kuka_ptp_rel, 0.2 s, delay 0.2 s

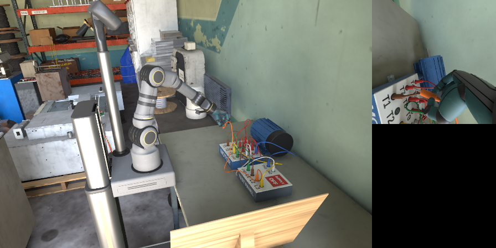R joints -30 11 -2 119 104 -31 -114, 501 127 173, 21 -42 -88, 96 28 10, 1, tips 14 28 90, 16 46 91, 6 38 52. Torso joints 586. Base. Camera 39 -1062 764, 18 89 -41, 97 -23 -6

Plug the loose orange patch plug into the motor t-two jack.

PTP_REL {A1 -0.09, A2 4.49, A3 -0.81, A4 -0.38, A5 -3.34, A6 -1.22, A7 3.65}
GRIP(0.2)
